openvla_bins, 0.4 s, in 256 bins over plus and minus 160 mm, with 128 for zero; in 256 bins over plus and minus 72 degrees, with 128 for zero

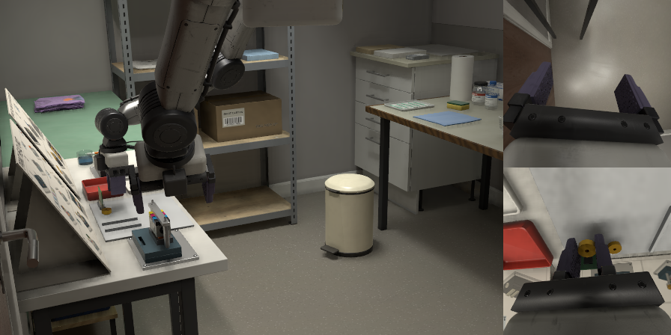R -356 53 1695, 2 95 30, 41 27 -87, 24. L -120 41 981, -5 64 77, 97 -15 18, 94. Base. Camera 601, -4 -95 -30

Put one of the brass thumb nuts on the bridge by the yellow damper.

156 104 65 131 69 133 2 128 128 128 128 128 128 255 128 128 128
